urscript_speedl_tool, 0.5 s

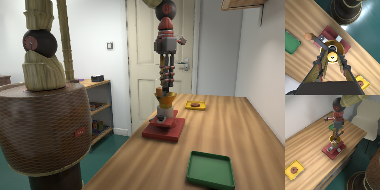R 95 123 745, 0 100 0, -39 0 92, 30. Base. Camera 346, -1 23 97, 100 3 0

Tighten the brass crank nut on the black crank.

speedl(in_tool([0.003, 0.000, 0.000, 0.00, 0.00, 0.28]), a=5)
rq_move(175)
set_base([0.000, 0.000, 0.000])
